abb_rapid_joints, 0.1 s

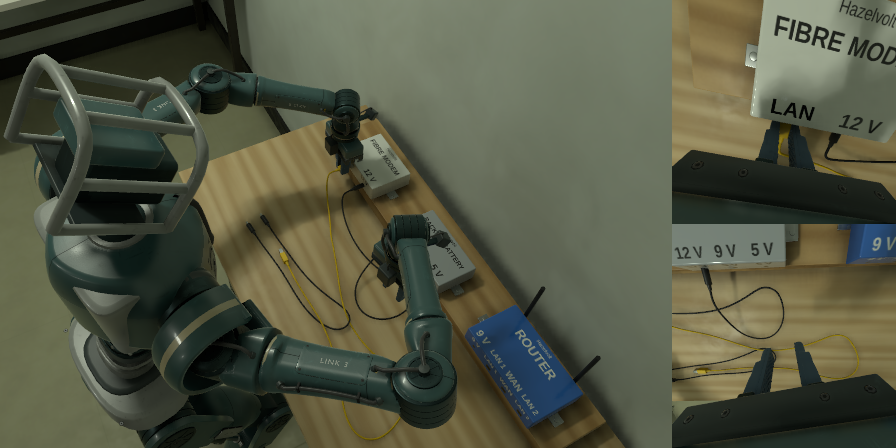R joints 111 56 -115 113 -82 78 -126, 418 -246 958, 0 1 -100, 0 -100 -1, 30. L joints 83 16 -99 55 -89 78 -153, 590 126 858, -1 0 -100, -20 -98 0, 13. Torso joints 391. Base. Camera -56 -603 2033, 37 42 -83, 78 -63 3
T_ROB_R: MoveAbsJ [110.5,55.9,-115.2,113.3,-82.1,77.8,-125.9], vmax, fine, tool0;
T_ROB_R: g_MoveTo 29.8;
T_ROB_L: MoveAbsJ [83.5,15.9,-98.6,54.5,-89.0,78.4,-152.8], vmax, fine, tool0;
T_ROB_L: g_MoveTo 13.3;
Set_torso [390.7];
Set_base [0.0,0.0,0.0];

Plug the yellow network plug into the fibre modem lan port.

T_ROB_R: MoveAbsJ [110.5,55.8,-115.2,113.2,-82.1,77.8,-126.0], vmax, fine, tool0;
T_ROB_L: MoveAbsJ [83.5,15.7,-98.5,54.1,-89.3,77.8,-153.0], vmax, fine, tool0;
T_ROB_L: g_MoveTo 0.0;
